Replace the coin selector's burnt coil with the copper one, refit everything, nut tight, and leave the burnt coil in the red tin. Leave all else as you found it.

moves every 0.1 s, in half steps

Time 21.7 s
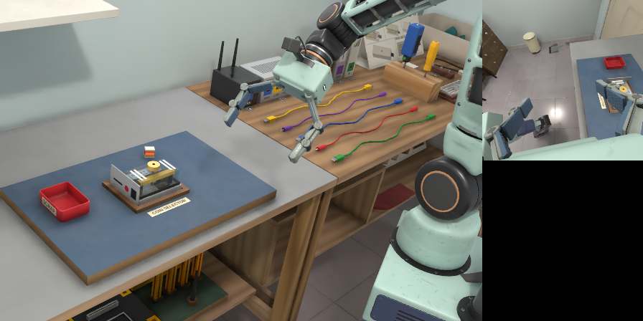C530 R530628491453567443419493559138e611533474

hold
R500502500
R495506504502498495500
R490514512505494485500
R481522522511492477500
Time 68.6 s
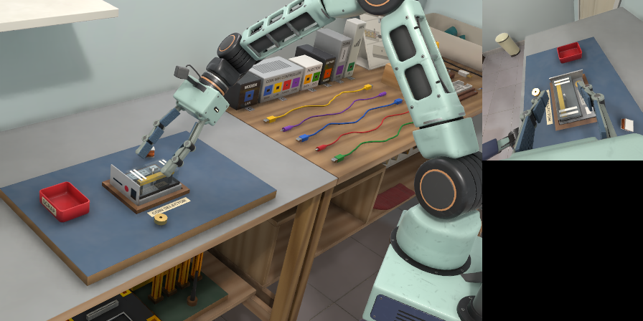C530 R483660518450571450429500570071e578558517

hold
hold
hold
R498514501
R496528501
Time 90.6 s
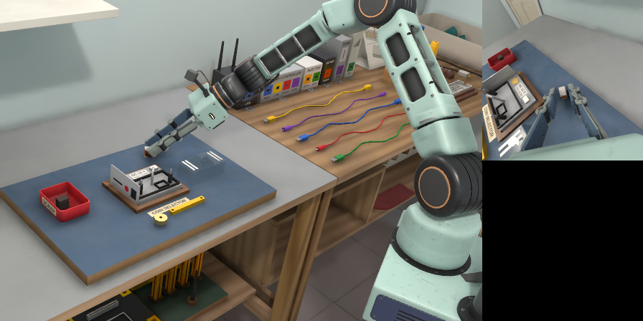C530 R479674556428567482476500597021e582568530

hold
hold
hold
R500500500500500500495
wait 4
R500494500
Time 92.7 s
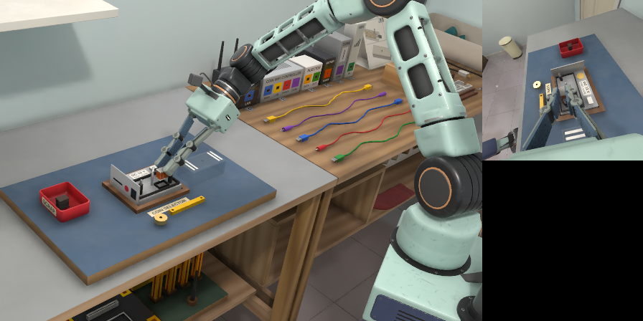C530 R489664521448567447429500570014e583560523

R500506500
hold
hold
hold
R502504499
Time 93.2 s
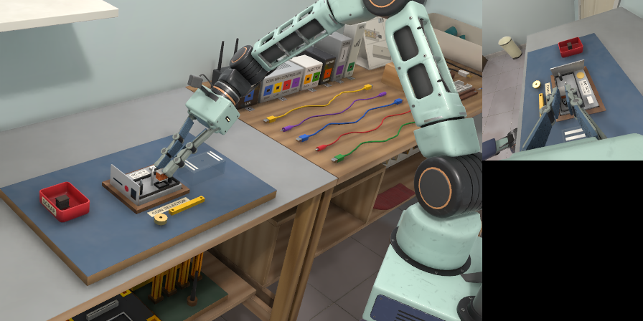C530 R489665521448567448429500571014e583560523

R502510499
R500512500
R500510500
R500508500
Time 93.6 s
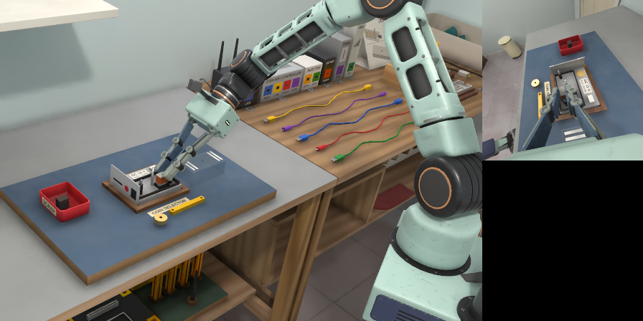C530 R489667521448567447429500571014e582562524

R500508500
R500508500
R500508500
R500508500
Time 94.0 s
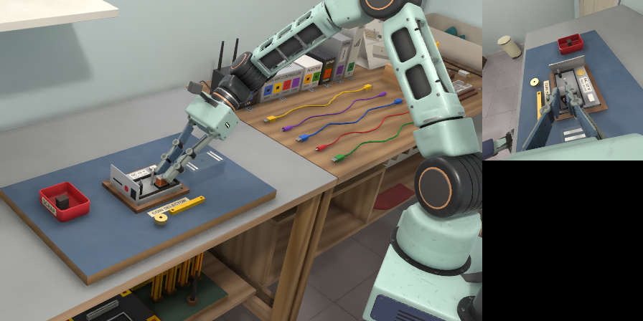C530 R489669521447567448429500571014e582562525

hold
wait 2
R499508498
R499512498
hold
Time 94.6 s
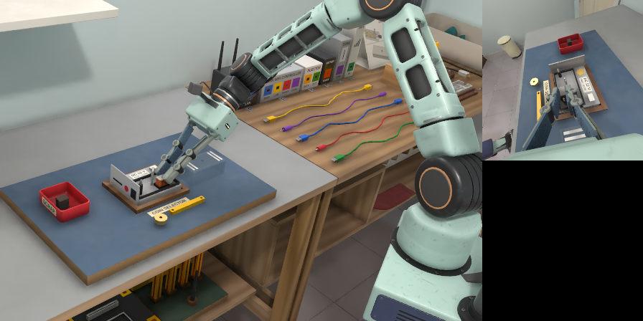C530 R489669521447567448429499571014e582563525

hold
R500506500
R499502498499500498510
hold
R499500498500500500500
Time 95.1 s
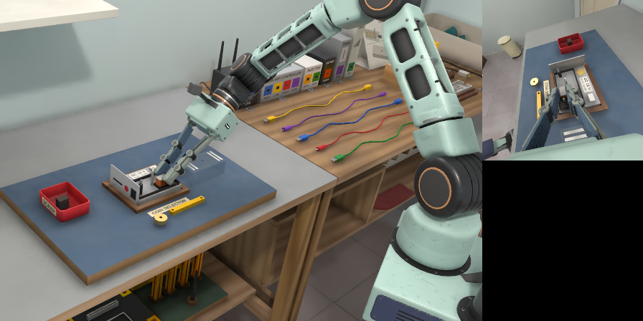C530 R489669520448567447429500571023e582563525

hold
hold
R501492502
R500484500
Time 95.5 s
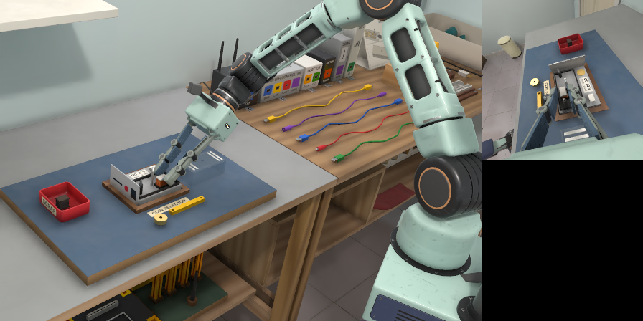C530 R489668520447567448429500571024e582562525

R500474500
R504470499502500499504
R530468489503500497500
R557476476504498494500
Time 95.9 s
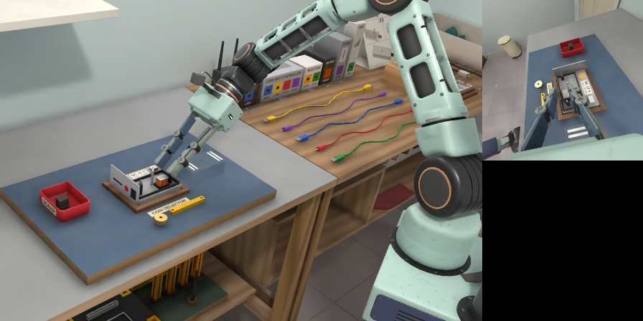C530 R492662519448568448429500571029e585557520

R572502471506498493500
R570530471506498493500
R552542478506500493500
R527540488504500494500
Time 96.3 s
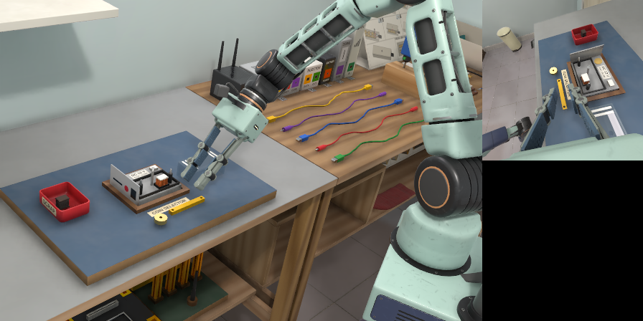C530 R506666514451573452429499571028e590551515

R509532496502498495500
R502522499
R500510500
hold
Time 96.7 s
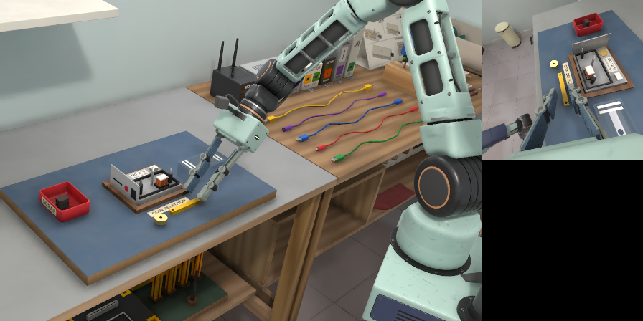C530 R507671513453574452429500570028e589553517

R500500500
hold
hold
R498510501
R497520499
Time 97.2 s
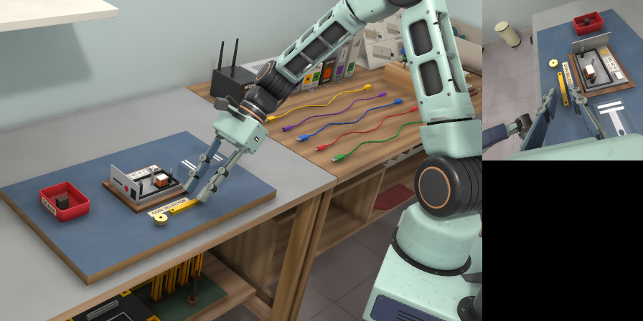C530 R507673513453574452429500570029e589553518

R499520498
R500514500
R500508500
hold
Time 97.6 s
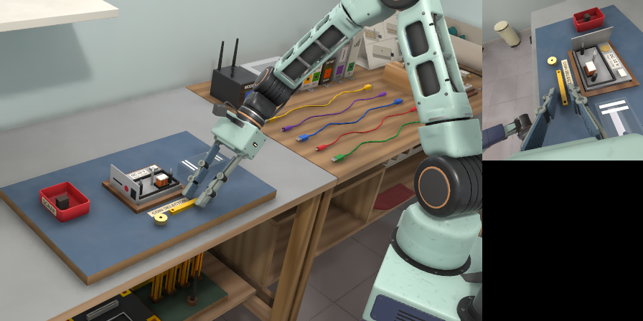C530 R507676513453574452429500570028e588555520

hold
R500500500502500499472
hold
hold
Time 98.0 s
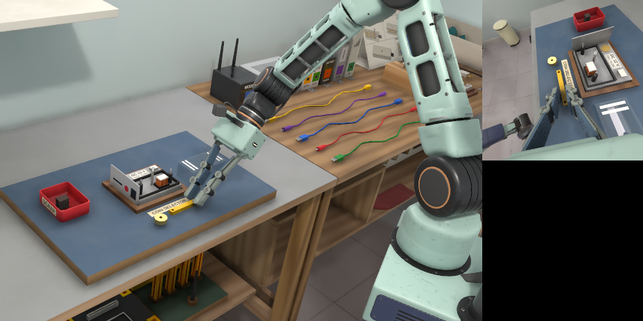C530 R507676513453575453429500570011e587555519

hold
hold
hold
hold
hold
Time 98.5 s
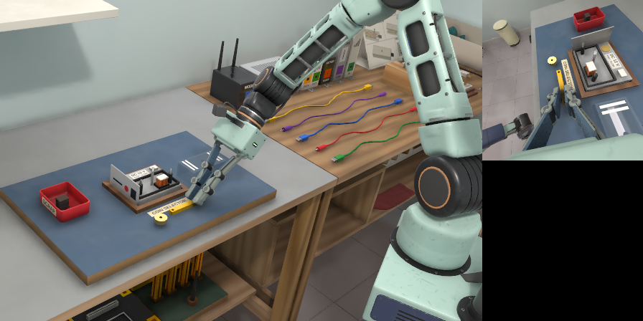C530 R507676513453575453429500570010e587555519

R500496500
R499488503
R486466508
R466446513
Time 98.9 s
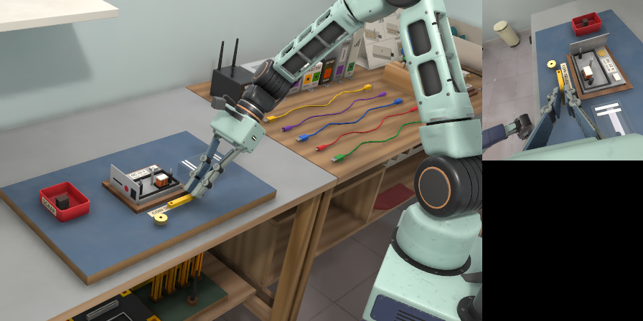C530 R505670514453575453429500570010e588553517

R446440520
R434444525
R436458524500502500500
R446472520
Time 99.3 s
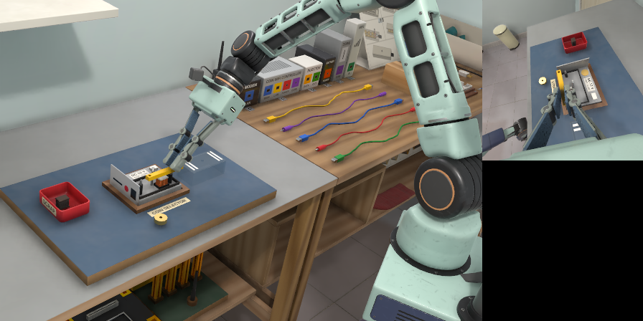C530 R492660519454575453429501570010e583553514

R468492512
R489508504
R498512501e505506513
R500508500e506504511
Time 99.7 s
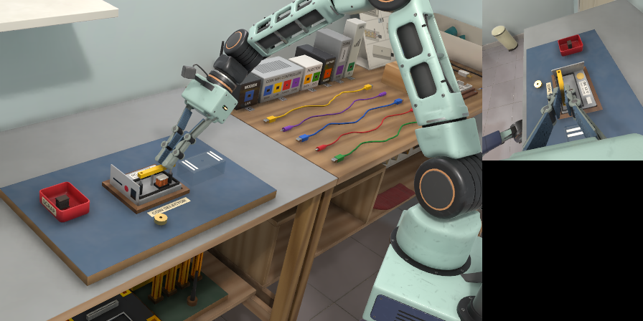C530 R489661520453575453429500571010e581555516

Re501502504
hold
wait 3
R499504498
R499506496
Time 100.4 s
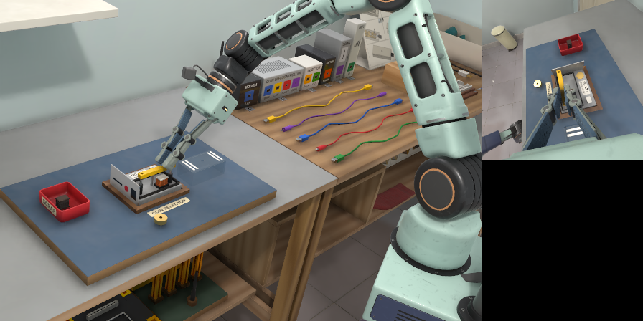C530 R489661520453575453429500571010e581556516

R499508496
R499508498
R500512500
R500514500
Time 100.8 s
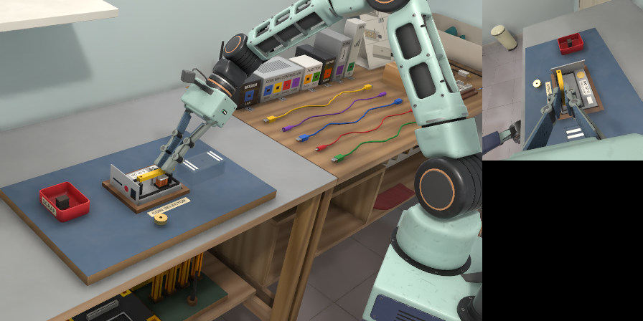C530 R489663520453575453429500571010e581556517

R499516498
R500512500
hold
R500504500500500500500
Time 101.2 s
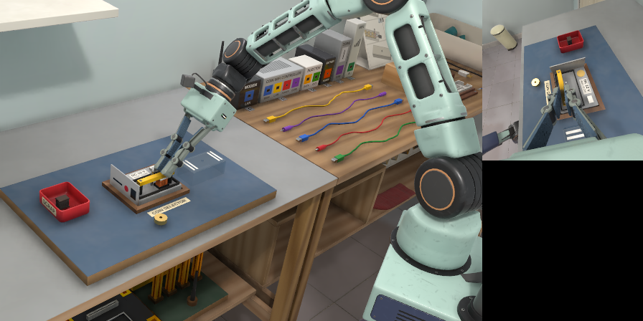C530 R489665520453575453429500570010e580557518

hold
hold
R500504500500500500510
hold
hold
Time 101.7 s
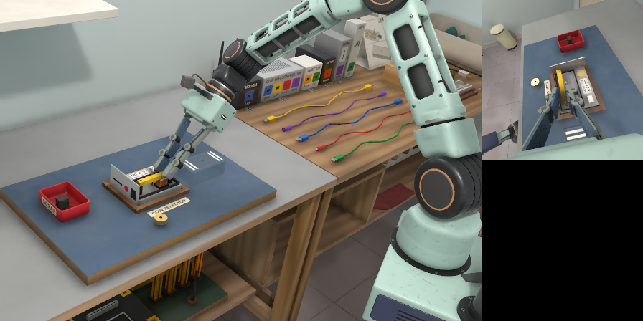C530 R489666520453575453429500570021e580558518

hold
R500492500
R500478500
R509472512498500501540
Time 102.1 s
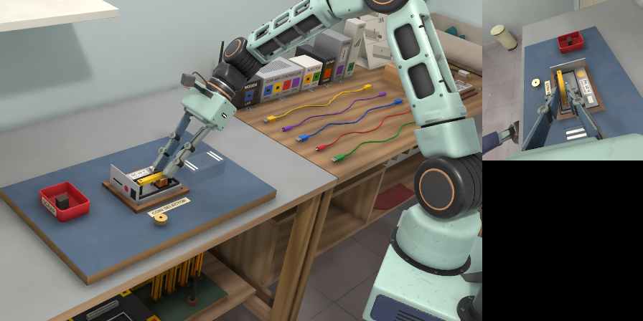C530 R489664520453575453429500571020e581557517

R526476531498500501540
R542488550498500501540
R550496560499500503540
R552504566498500501531
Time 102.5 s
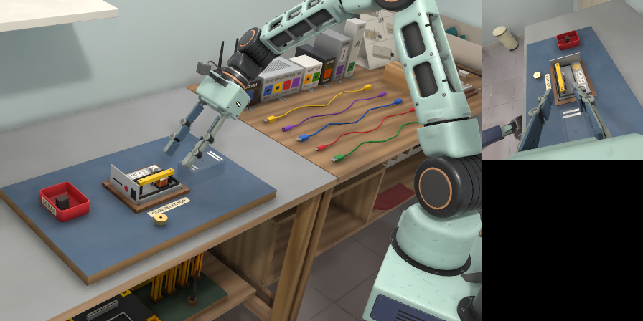C530 R497660529452574452429500571054e586556519

R554506565498500501500
R550510558
R538510544
R521512526498498501500
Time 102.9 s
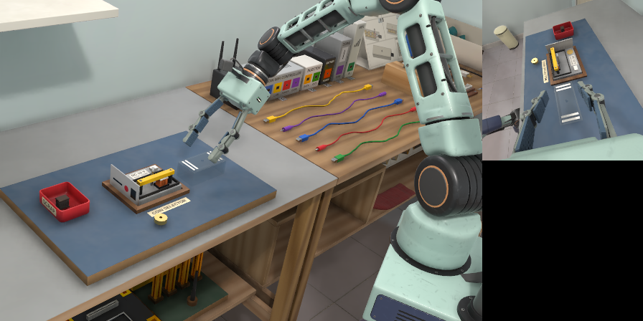C530 R507662540452573452429500571071e590558524

R508516510
R501514502500500500500
hold
R499502498
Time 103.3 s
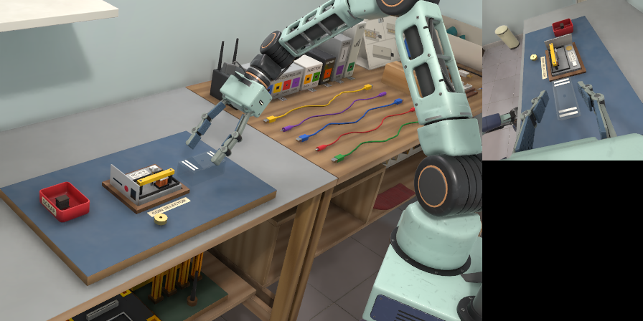C530 R508664543452572451429500570071e590560526

hold
hold
hold
R498516501
R498532501
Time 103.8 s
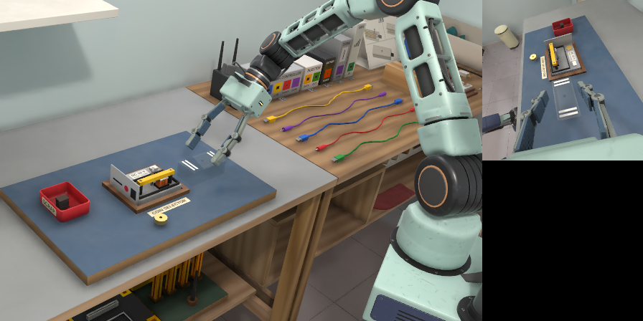C530 R508666543452573451429500570071e590560527

R500534500
R500524500
R500516500
R500510500
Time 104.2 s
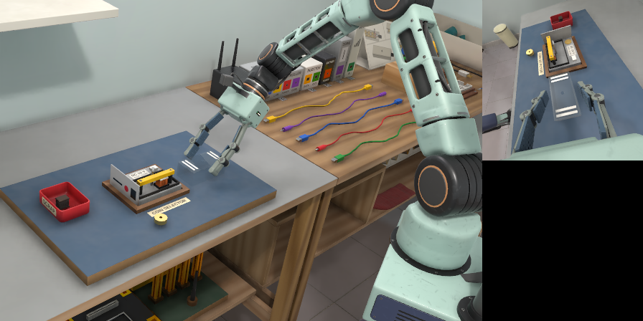C530 R508672543452573451429500570071e589563529

R500506500
R500502500
hold
R500500500502498499477
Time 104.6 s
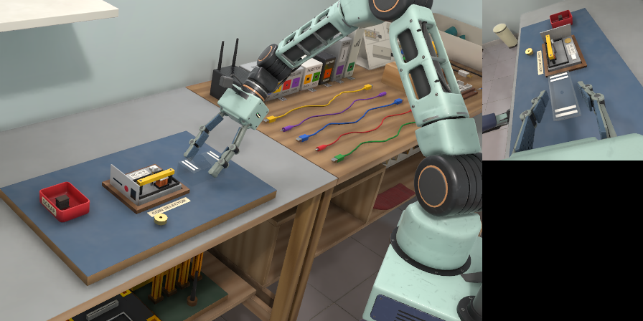C530 R508672543452573451429500570071e588564530

R500500500
R500500500500500500500
hold
hold
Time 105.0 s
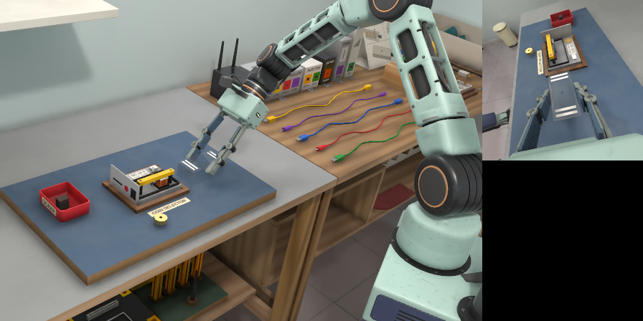C530 R508672543452573451429500570052e588564529

hold
R500500500500500500495
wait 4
R500486500
R499472498
R487456488
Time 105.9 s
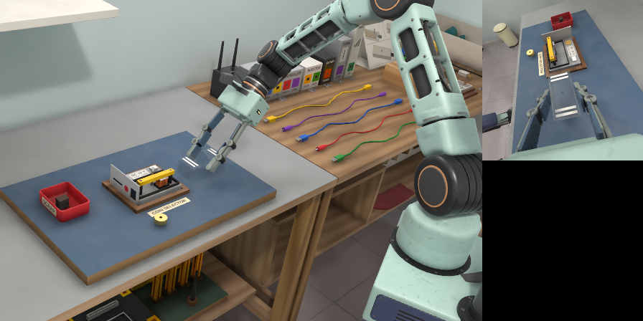C530 R508669543452573451429500570052e589562528

R473450474
R459446460
R451448450
R445454446
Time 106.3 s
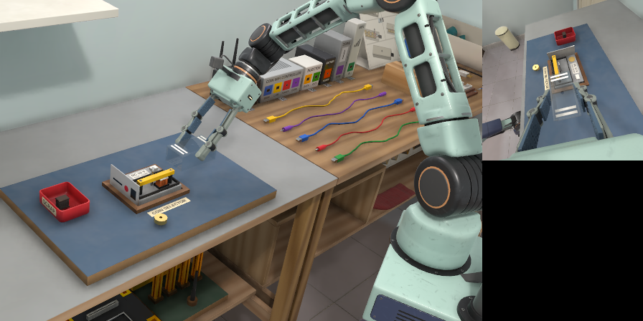C530 R500658535452573451428500570052e587556521

R444462446
R440470443501502502500
R442482443
R455506453
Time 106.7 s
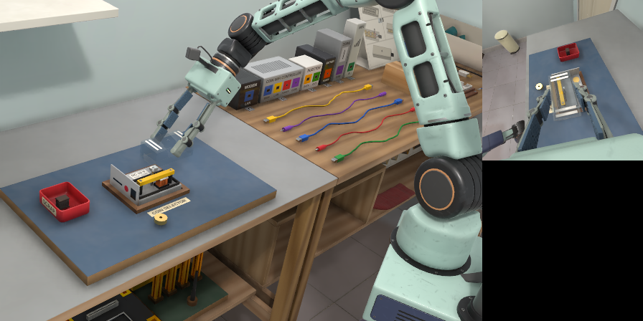C530 R487652522452573452429499570052e583554514

R466526468e483514506
R484530485
R496522495
R502512499
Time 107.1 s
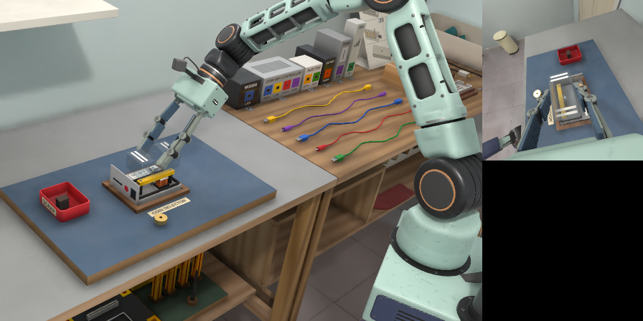C530 R483657518451573452429499570052e580556516

R501510502
hold
R500502500
hold
R500500500
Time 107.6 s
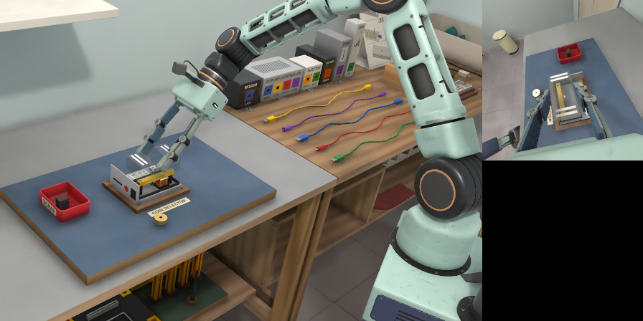C530 R483658518451573452429499571052e579557516

hold
hold
R500504500
R499506498
R499510498
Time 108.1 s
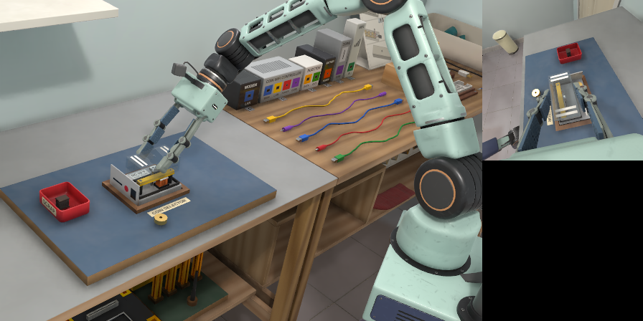C530 R483659518451573452429499571052e579557516

R500512500
R500518500
R500522500
R500522500
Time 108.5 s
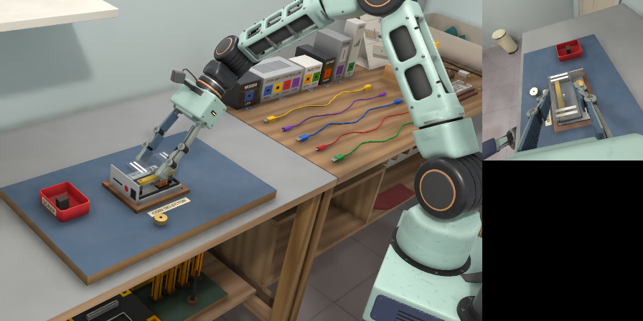C530 R483663518451573452429499570052e578559518

R500520500
R500514500
R500510500
R500510500
